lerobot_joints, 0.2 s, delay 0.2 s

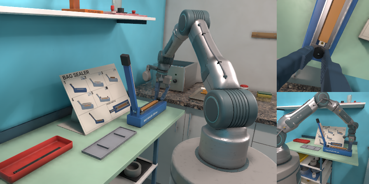R joints -11 45 81 8 49 32, 676 158 77, 6 12 -99, 44 89 13, 23. Torso joints 245. Base. Camera -635 306 514, 96 -2 -30, -1 -100 4
{"j1.pos": -11.5, "j2.pos": 45.5, "j3.pos": 81.1, "j4.pos": 8.1, "j5.pos": 49.0, "j6.pos": 32.5, "grip.pos": 26, "t1.pos": 244.9, "forward.pos": 0.0, "left.pos": 0.0, "turn_left.pos": 0.0}

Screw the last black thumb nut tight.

{"j1.pos": -12.0, "j2.pos": 45.0, "j3.pos": 82.2, "j4.pos": 4.6, "j5.pos": 46.5, "j6.pos": 59.9, "grip.pos": 16, "t1.pos": 244.8, "forward.pos": 0.0, "left.pos": 0.2, "turn_left.pos": 0.0}
